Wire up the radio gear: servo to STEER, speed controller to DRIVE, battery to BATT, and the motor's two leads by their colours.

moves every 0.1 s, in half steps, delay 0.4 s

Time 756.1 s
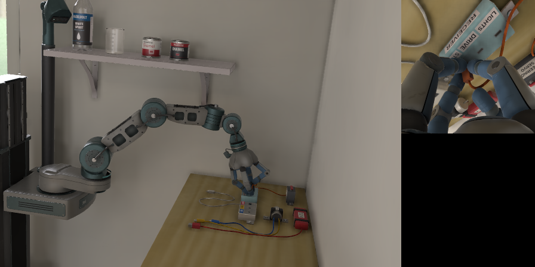C515 R561658655536593493591463480017t500484657i511500659m500521624r483500660e466593659

Ri500500499r502500498
Rr504500498
hold
hold
hold
R498498502
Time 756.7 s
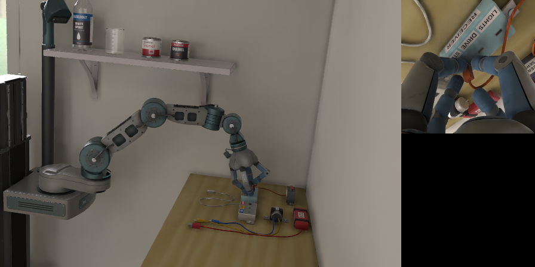C515 R561658655536593493591463480017t500484657i519500658m500521624r477500658e466593659

R498494500
R498486500498496496500
R498480498497494494500
R496478496497494492500
R497480494497494492500
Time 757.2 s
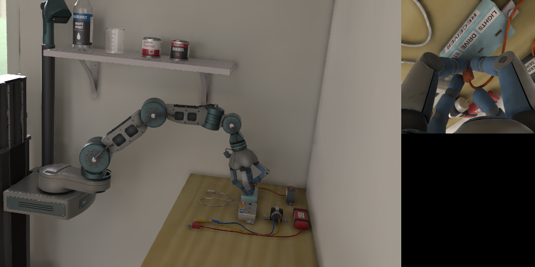C515 R561657655536593493591463480018t500484657i519500658m500521624r479500657e465592659

R500486496499494494500
R502490498500496496500
hold
R500498500
hold
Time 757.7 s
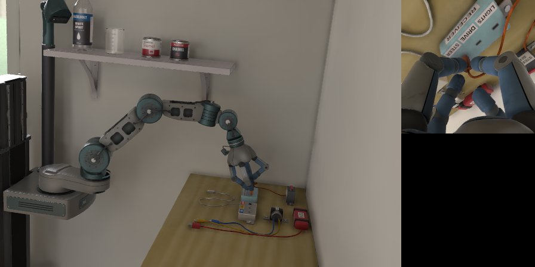C515 R561652655542590493589457486018t500484657i519500658m500521624r480500657e461589658

hold
Rt500494500i492500500r508500500
hold
Rt500495500i493500499r508500500
Ri496500499r506500500
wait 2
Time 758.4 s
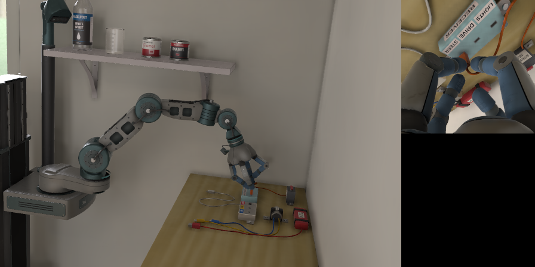C515 R561652654543590493589456486021t500481657i515500658m500521624r483500658e461588658

hold
hold
hold
R500504500
R500508500
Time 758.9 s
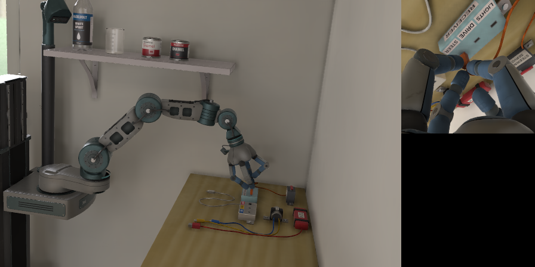C515 R561652654543590493589456486024t500478657i511500658m500521624r490500658e461588658

R502514502
R502516502
R502524504i498500500
R500532502
R500540500i497500500
R500546498
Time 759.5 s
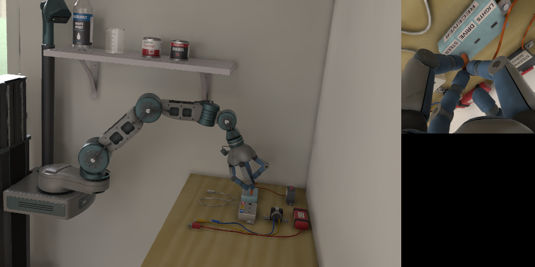C515 R561652655544590493589456486024t500478657i510500658m500521624r490500657e461588658

R500548498i497500499
R500554498r502500500
R500554498i498500500
hold
hold
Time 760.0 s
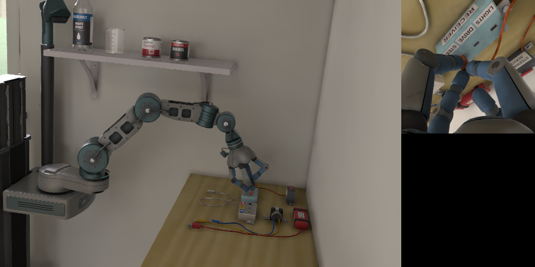C515 R561654655546589493587454486024t500478657i509500657m500521624r490500657e461588658

R500542498
R500532500
R502520500
R502512500
R502508500i501500500
R502506500
